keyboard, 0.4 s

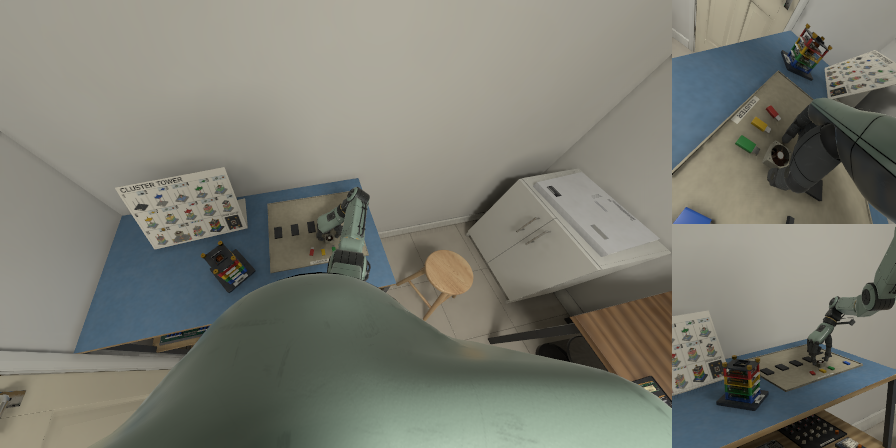R -31 908 497, 0 100 0, -98 0 -20, 32, tips 20 21 148, 20 91 150, 8 53 89, -13 49 80. Base. Camera 941, 0 85 53, 100 0 0

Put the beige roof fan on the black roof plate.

> f3 x5 thumb 0 5 0 index 0 -3 1
